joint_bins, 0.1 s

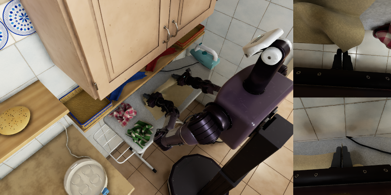R joints -1 8 -8 78 -3 -5 7, 622 -197 966, 93 14 -34, 15 -99 0, 3. L joints 27 14 -78 64 53 -35 47, 614 87 968, 93 14 -34, -15 99 0, 2. Torso joints 946. Base. Camera -73 606 2140, 46 -36 -81, -63 -78 -2

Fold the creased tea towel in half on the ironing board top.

125 128 128 130 128 129 128 11 126 128 127 130 131 128 126 0 128 128 128 128
